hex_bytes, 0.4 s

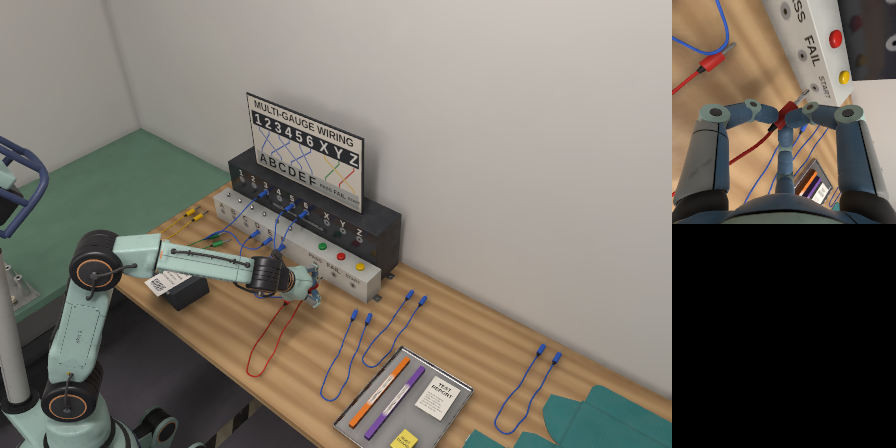R -90 1077 1002, 39 76 53, 92 -33 -20, 11, tips 0 -16 132, 9 5 128, -12 9 133. Base. Camera 1186, -2 65 76, 100 3 0

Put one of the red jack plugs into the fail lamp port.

8F3722ABD7C17BD871FFF80080B7F18017FD80D8057EF7F6800800800
